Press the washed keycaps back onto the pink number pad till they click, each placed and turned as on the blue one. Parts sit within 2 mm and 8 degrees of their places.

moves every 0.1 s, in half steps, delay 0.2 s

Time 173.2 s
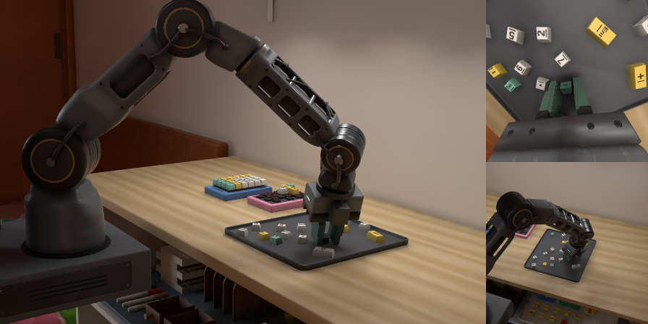C512 R539601544490594533597502524023e476503529

R500500500500500500497
hold
R498500501500500500497
hold
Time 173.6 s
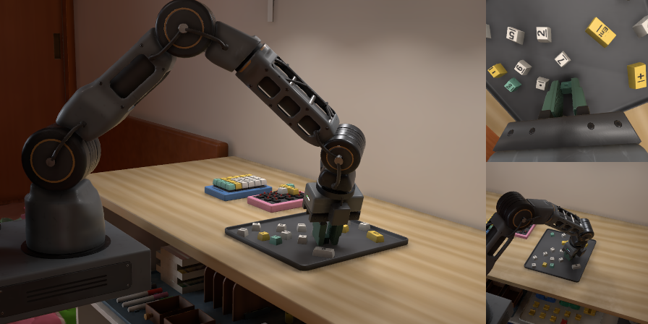C512 R539601544490594533597502524018e476503529

hold
hold
R500476500
R502454499
R502452499492502498500
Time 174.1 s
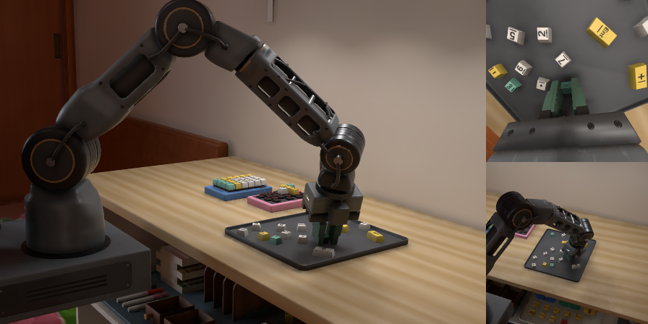C512 R539601544490594533597502524017e476503529

R503462498483502494500
R506464499472504491500
R507466496464504491500
R507476496460504491500
